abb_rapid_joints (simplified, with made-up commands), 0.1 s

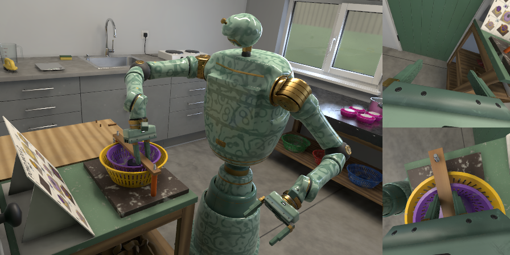R joints 95 23 -98 84 -105 76 -49, 535 -36 127, 2 31 -95, 100 -7 0, 29. L joints -36 28 23 123 -126 32 -31, 365 388 34, 86 -18 -48, -13 -98 13, 110. Torso joints 315. Base. Camera 1056 753 677, -63 -67 -40, -75 66 9
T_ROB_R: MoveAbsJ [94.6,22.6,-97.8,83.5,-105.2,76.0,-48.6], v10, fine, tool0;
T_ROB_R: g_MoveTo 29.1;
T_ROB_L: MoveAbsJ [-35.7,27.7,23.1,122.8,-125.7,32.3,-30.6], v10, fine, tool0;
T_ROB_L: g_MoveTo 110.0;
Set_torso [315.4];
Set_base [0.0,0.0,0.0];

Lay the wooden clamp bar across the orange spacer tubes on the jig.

T_ROB_R: MoveAbsJ [94.6,22.7,-97.8,83.7,-105.2,76.0,-48.5], v10, fine, tool0;
T_ROB_R: g_MoveTo 45.1;
Set_base [0.1,0.1,0.0];
